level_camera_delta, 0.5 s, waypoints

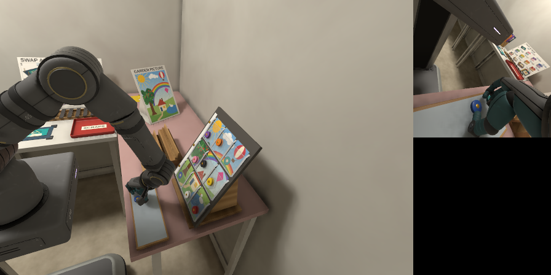R -184 589 453, -1 100 1, -85 -2 53, 19, tips 13 17 90, 14 62 92, 6 37 63. Base. Camera 611, 6 56 83, 99 -11 0

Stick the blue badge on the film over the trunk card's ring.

R501513500500499500493t501505500i501494500m500500500
